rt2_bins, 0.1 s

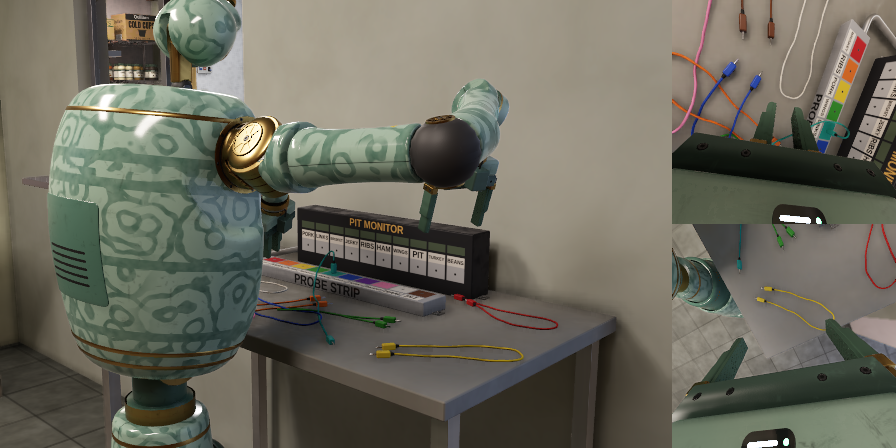R 375 -366 1083, 6 29 -96, 98 -21 0, 110. L 424 189 941, 26 40 -88, 93 14 34, 23. Base. Camera -683 -1152 1311, 69 70 -18, 71 -70 0

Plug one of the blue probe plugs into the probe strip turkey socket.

0 128 128 128 128 128 128 0 124 129 123 133 138 119 202 128 128 128
